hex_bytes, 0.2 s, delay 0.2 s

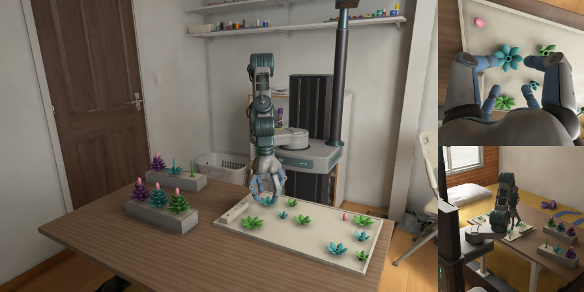R 162 533 1075, 5 100 -3, 39 -4 -92, 76, tips 0 -48 157, 47 0 157, 0 47 157, -48 0 158. Base. Camera 601, -1 30 95, 100 4 0

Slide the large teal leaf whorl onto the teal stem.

8187E186A800800800870800800800800800800800800800800800800800800800
